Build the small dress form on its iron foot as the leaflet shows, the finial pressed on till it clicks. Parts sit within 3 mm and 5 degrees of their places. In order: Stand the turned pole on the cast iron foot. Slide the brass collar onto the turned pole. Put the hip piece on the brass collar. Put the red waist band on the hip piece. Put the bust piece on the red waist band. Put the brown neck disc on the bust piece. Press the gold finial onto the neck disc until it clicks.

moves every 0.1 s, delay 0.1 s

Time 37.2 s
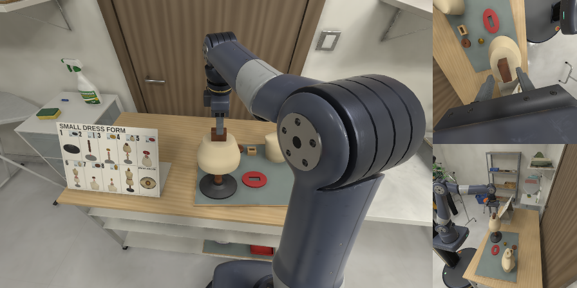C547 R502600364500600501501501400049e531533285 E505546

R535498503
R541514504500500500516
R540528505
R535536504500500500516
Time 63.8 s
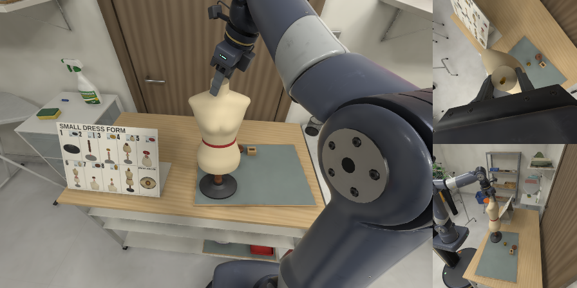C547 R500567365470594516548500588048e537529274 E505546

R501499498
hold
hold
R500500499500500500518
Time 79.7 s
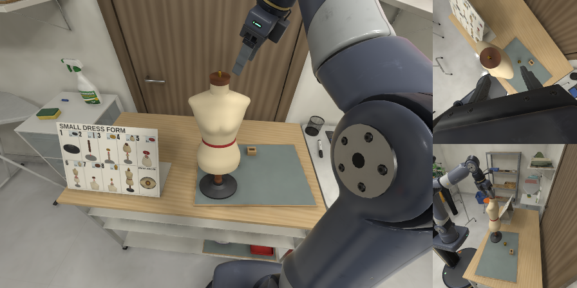C547 R520553365471593521546494589067e541529273 E505546

R539534510500498500500
R531540512499498500500
R522545513499498500496
R513549514500498501500
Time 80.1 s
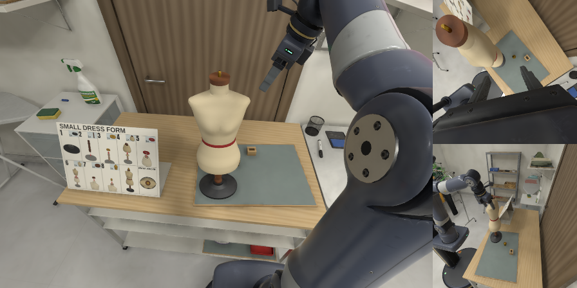C547 R534567370469593520543495590067e543529275 E505546

R505550515501498502500
R499549514501497503500
R496551514501497503500
R493551514501498503500
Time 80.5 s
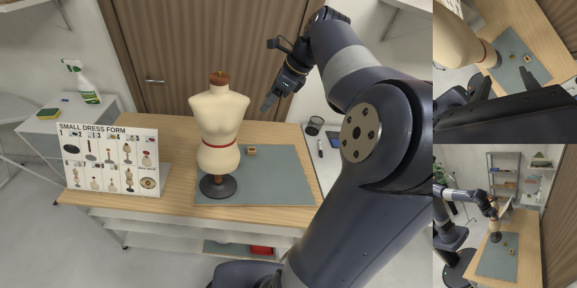C547 R537589376466592519540496592063e545531281 E505546

R492550514501498503497
R491549513500498502497
R491551512500498501500
R492551512500498500500
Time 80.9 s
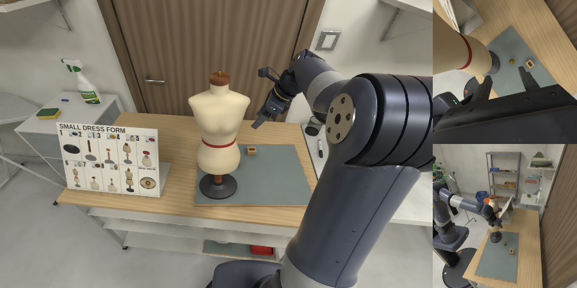C547 R532614383461591517536498593060e546536293 E505546

R493551511500498500500
R493551511500498501500
R493550511500498501500
R493551510500498500500
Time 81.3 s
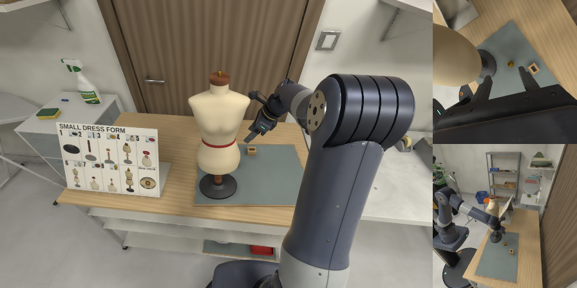C547 R529637388460590515533499594060e546543307 E505546

R494551510500498500500
R494550509499498500500
R494547509
R495538506
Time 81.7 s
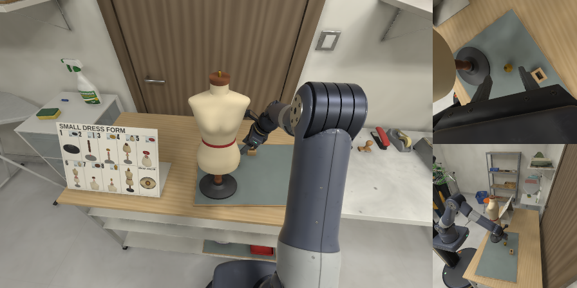C547 R526660392460591513530500595060e546554320 E505546

R497526503
R499513501
hold
hold
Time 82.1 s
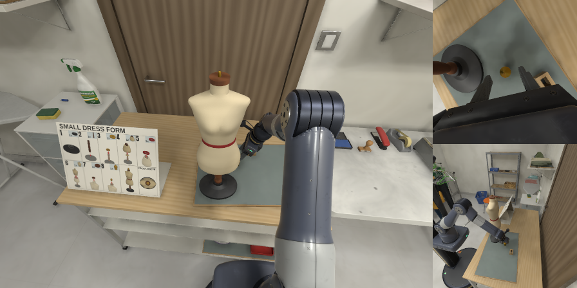C547 R524670394460591513530500595060e545558324 E505546

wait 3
R500498498
hold
R500499499
hold
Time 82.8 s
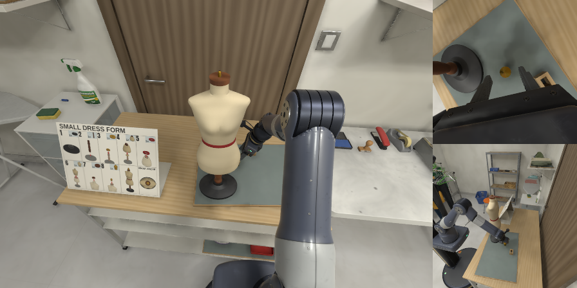C547 R524670394460591513530500595060e545558324 E505546

hold
R499509498500499500500
R498519497
R496527499
R495529500
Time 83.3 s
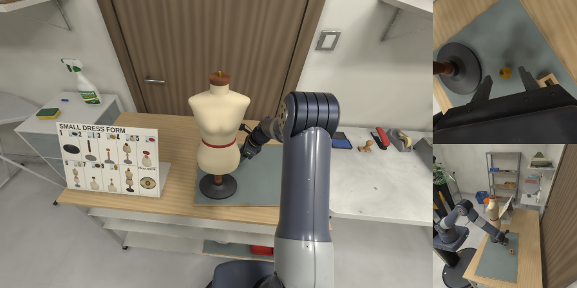C547 R524675394460591513529500596060e545560326 E505546

R495524501
R496517500
R498508499500500500500
hold
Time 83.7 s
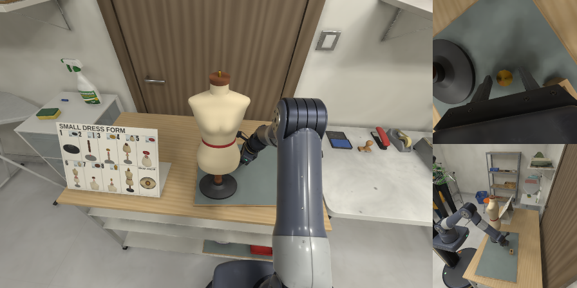C547 R522685394460591512529500596060e544567331 E505546

hold
R501499500500500500460
R501499500500500500460
R500499499500500500460
R500499499500500500460
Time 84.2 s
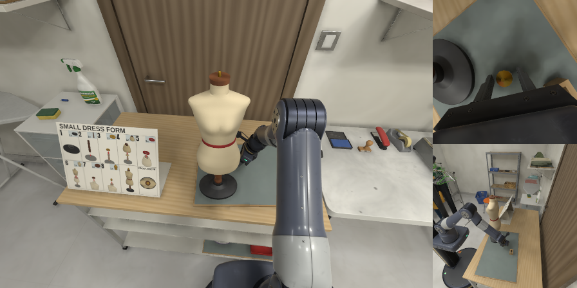C547 R522685394460591512529500596047e544567331 E505546

R500499499500500500462
hold
hold
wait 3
R501489499
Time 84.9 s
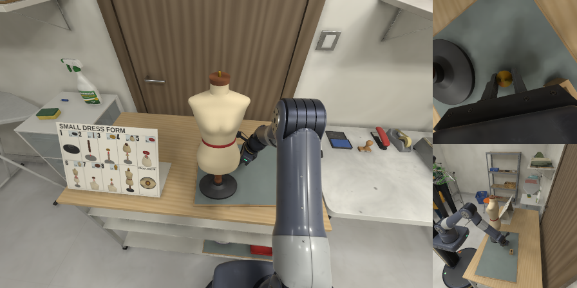C547 R521685394460591512529500596031e544567331 E505546

R502476499
R504461500
R506451500
R507447501
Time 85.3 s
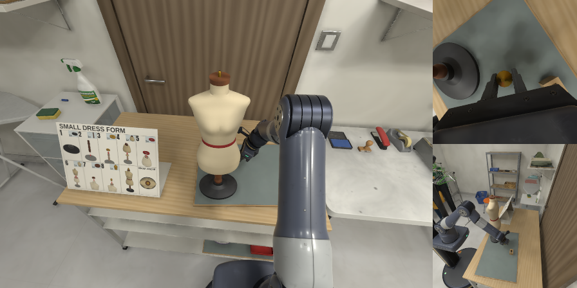C547 R523673394460591512529500596031e545559324 E505546

R507445501
R507445500
R506445499
R505445499
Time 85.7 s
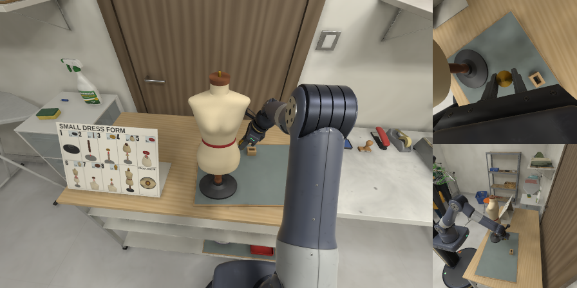C547 R525652395460591512529500596031e545551317 E505546

R504444498
R503445497
R502445495
R501445494
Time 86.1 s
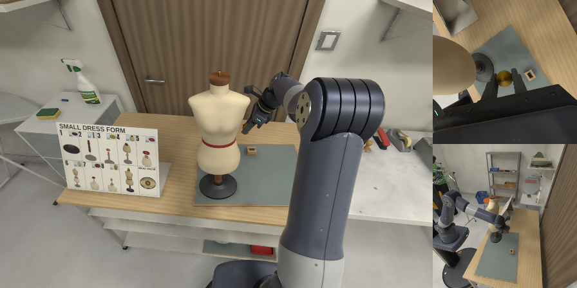C547 R527628395460591512530500596031e545544308 E505546

R499445494
R497446493
R496445491
R495445490
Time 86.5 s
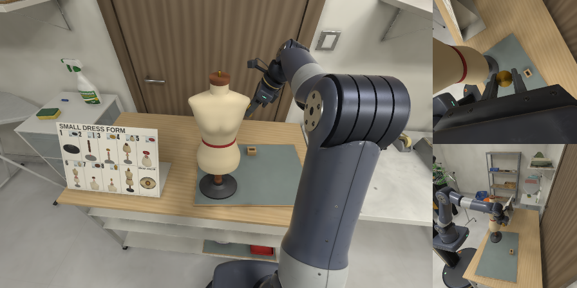C547 R527605392460591512530500596031e545539301 E505546

R494447489
R493448488
R491448487
R489448486500504500500
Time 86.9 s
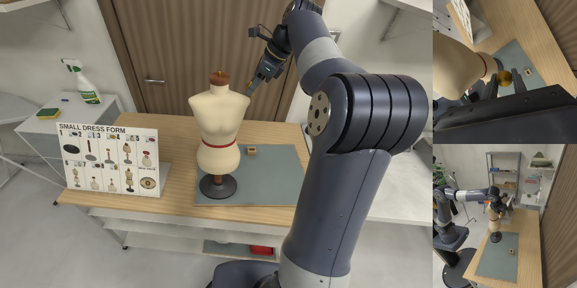C547 R524581388460591512530500596031e544537296 E505546

R487449485500509500500
R485451482500513501500
R482453480500515501500
R476458475500515500500
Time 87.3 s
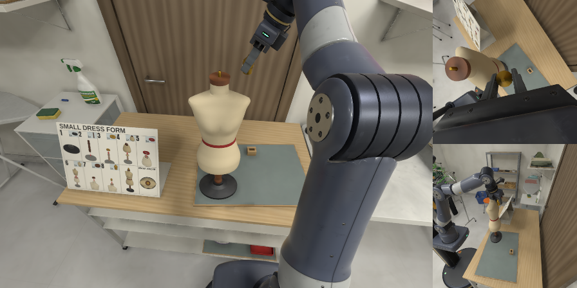C547 R518559382461591517541500591031e542535292 E505546

R472467472500515500500
R469479470500514500500
R470493471500513501500
R479507479500510501500
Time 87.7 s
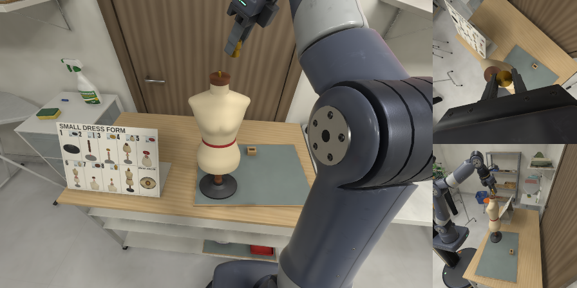C547 R506545370466591525560500580031e538531281 E505546

R490513488500507500500
R497510496
R500503499500501500500
hold
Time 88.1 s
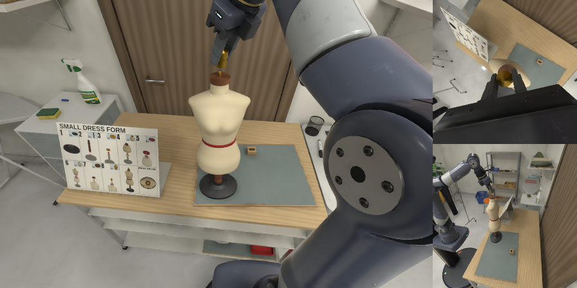C547 R500548364469591529569500572031e538529272 E505546

hold
R501500499
R500502500
R500503502
R500504502
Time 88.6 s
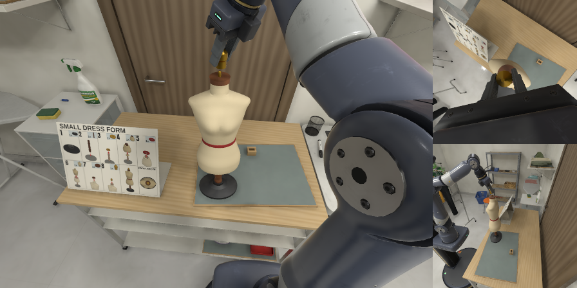C547 R500549365469591529569500572031e537529271 E505546

R500504501
R500505500
R501505499
R501505499
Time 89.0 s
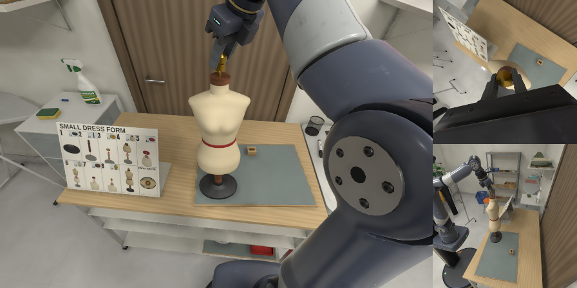C547 R499551365469591529569500572031e537529271 E505546

R501505499
R501505500
R501504499
R501505499
